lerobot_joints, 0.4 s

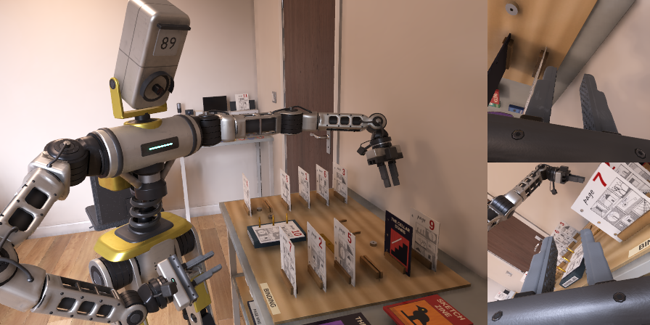R joints 60 52 -119 111 -130 -47 -140, 321 -31 141, 23 96 16, 74 -6 -67, 26. L joints 88 67 -94 33 -64 74 -62, 496 624 187, 38 -18 -91, 42 91 0, 26. Torso joints 465. Base. Camera 911 -524 604, -66 70 -27, 73 68 -5
{"right_j1.pos": 60.4, "right_j2.pos": 51.7, "right_j3.pos": -118.8, "right_j4.pos": 110.6, "right_j5.pos": -130.0, "right_j6.pos": -46.6, "right_j7.pos": -140.4, "right_grip.pos": 24, "left_j1.pos": 88.1, "left_j2.pos": 66.6, "left_j3.pos": -93.7, "left_j4.pos": 33.5, "left_j5.pos": -63.7, "left_j6.pos": 73.8, "left_j7.pos": -62.1, "left_grip.pos": 24, "t1.pos": 464.9, "forward.pos": 0.0, "left.pos": 0.0, "turn_left.pos": 0.0}

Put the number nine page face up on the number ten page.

{"right_j1.pos": 60.3, "right_j2.pos": 51.6, "right_j3.pos": -118.7, "right_j4.pos": 110.6, "right_j5.pos": -129.9, "right_j6.pos": -46.5, "right_j7.pos": -140.4, "right_grip.pos": 24, "left_j1.pos": 88.1, "left_j2.pos": 66.9, "left_j3.pos": -93.7, "left_j4.pos": 33.8, "left_j5.pos": -63.7, "left_j6.pos": 73.7, "left_j7.pos": -62.1, "left_grip.pos": 24, "t1.pos": 464.9, "forward.pos": 0.0, "left.pos": 0.0, "turn_left.pos": -9.3}
